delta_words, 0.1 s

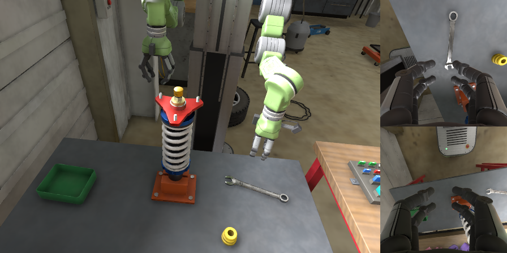R -88 413 737, 0 100 -1, 97 0 -23, 34, tips 18 -25 146, 18 25 146, -18 25 146, -18 -25 146. L 268 553 537, 0 100 1, -35 1 -94, 33, tips 18 25 147, 18 -24 147, -18 -24 147, -18 24 147. Base. Camera 726, 4 65 76, 100 -6 0

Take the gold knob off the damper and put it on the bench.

R right 13 up 25 near 22 tipnear 8 cw 1 tipleft 2 open 1t500500500i500500500m500500500r500500500 L up 2 away 3 tipaway 0 open 1t500500500i500500500m500500500r500500500
